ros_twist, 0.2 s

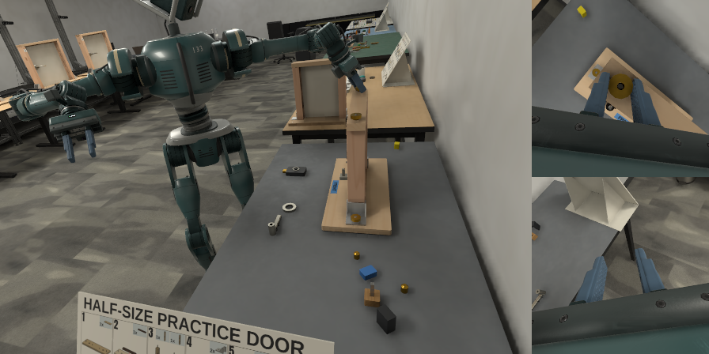R 524 -309 1116, 81 7 -58, 9 -100 0, 38. L 387 549 1082, 6 50 -87, 99 -11 1, 28. Base. Camera 1360 -29 1378, -86 18 -48, 28 95 -14

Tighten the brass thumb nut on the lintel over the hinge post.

right_twist: {linear: {x: 0.000, y: 0.000, z: 0.000}, angular: {x: 0.00, y: 0.00, z: 0.00}}
right_gripper: {position: 0.038}
left_twist: {linear: {x: -0.007, y: 0.001, z: 0.000}, angular: {x: 0.00, y: 0.00, z: -1.99}}
left_gripper: {position: 0.022}
cmd_vel: {linear: {x: 0.000, y: 0.000}, angular: {z: 0.00}}
